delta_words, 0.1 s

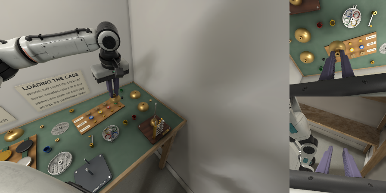R 213 658 18, -77 46 44, 49 0 87, 30. L -150 305 391, -17 96 21, -78 -1 -62, 15. Base. Camera 1360, 0 64 77, 100 0 0

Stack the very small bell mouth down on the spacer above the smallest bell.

R right 0 L right 63 up 9 near 4 tipaway 0 close 15 B500500500
